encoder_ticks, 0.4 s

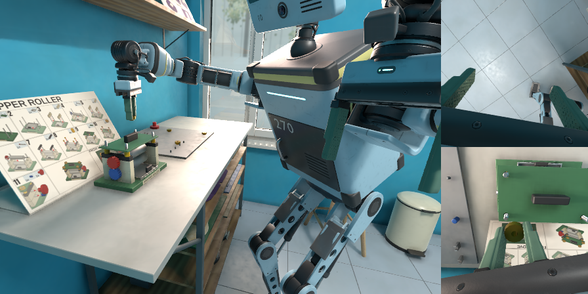R joints 127 46 -85 83 -86 101 -117, 575 -312 200, 0 0 -100, 42 91 0, 26. L joints 142 85 -79 132 103 -109 48, 350 394 267, 19 8 -98, 1 -100 -8, 110. Torso joints 381. Base. Camera 633 557 370, -40 -86 -32, -91 41 4
3489,2575,1079,2996,1070,3196,711,26,3659,3017,1152,3552,3221,802,2596,110,381,0,0,2048

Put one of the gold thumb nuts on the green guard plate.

3481,2603,1079,3022,1067,3189,709,0,3659,3017,1152,3552,3222,802,2597,110,381,0,0,2048
